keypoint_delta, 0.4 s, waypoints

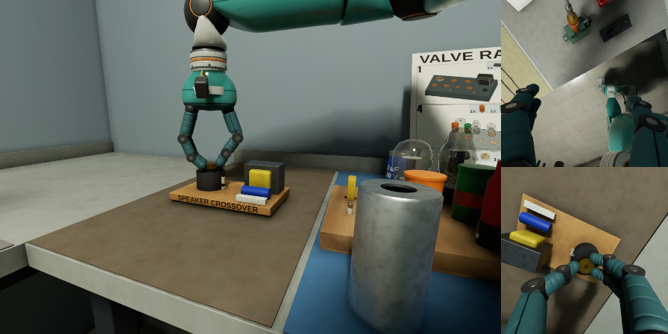R -69 79 431, -1 100 0, -100 -1 -6, 14, tips 0 -16 144, 12 15 146, -12 16 146. L -439 -148 -90, 0 100 0, 82 0 57, 126, tips 0 75 145, 12 -74 147, -12 -74 147. Base. Head -34 12. Camera 146, 0 21 98, 100 0 0

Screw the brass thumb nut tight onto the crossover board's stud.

R500500496480500483520500517t500511496i500489496m500488496 L500500500 B500500500
